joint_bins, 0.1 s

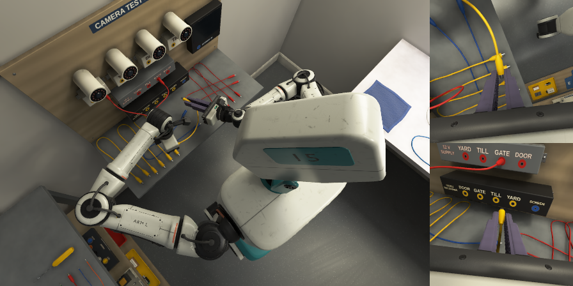R joints 66 38 -96 119 -10 -60 -87, 554 -25 110, 87 38 -32, 37 -93 -8, 13. L joints 97 42 -93 112 -85 90 -28, 417 162 121, 0 0 -100, -99 14 0, 12. Torso joints 347. Base. Camera 79 235 1038, 25 -24 -94, -60 -80 4

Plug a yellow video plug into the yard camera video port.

126 115 130 112 129 117 128 0 128 129 130 128 128 130 103 0 128 128 128 128
